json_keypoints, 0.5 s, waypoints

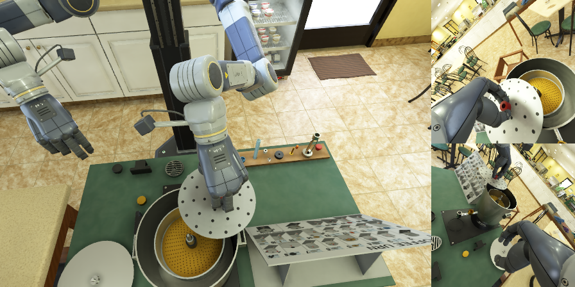R 482 -187 367, 0 0 -100, 81 58 0, 28, tips 15 25 124, 23 69 126, 6 68 126, -10 40 66, -21 39 60. L 643 125 366, 0 0 -100, -96 -27 0, 16, tips 14 -30 124, 24 -59 126, 6 -62 125, -10 -43 56, -22 -42 51. Base. Camera 830 113 807, -59 4 -81, 10 100 -2
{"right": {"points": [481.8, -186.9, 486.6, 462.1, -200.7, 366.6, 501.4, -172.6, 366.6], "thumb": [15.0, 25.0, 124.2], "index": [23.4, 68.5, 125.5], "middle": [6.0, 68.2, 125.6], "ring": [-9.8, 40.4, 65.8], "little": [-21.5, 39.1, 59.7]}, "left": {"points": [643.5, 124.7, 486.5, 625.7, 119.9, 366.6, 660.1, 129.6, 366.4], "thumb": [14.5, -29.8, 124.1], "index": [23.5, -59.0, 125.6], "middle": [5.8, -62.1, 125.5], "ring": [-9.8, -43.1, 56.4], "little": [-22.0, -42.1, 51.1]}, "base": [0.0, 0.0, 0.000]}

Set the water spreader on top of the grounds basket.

{"right": {"points": [481.7, -187.3, 486.6, 461.8, -201.3, 366.6, 501.6, -172.9, 366.6], "index": [23.4, 68.6, 125.5], "middle": [6.0, 68.1, 125.7], "ring": [-9.8, 40.4, 65.9], "little": [-21.3, 39.1, 59.0]}, "left": {"points": [695.4, 58.1, 460.8, 685.8, 55.4, 340.8, 705.8, 61.0, 340.9], "thumb": [14.5, -37.7, 122.2], "index": [23.2, -56.1, 124.5], "middle": [5.7, -58.3, 124.1], "ring": [-10.7, -42.9, 56.5], "little": [-21.7, -42.2, 51.0]}, "base": [0.0, 0.1, 0.000]}
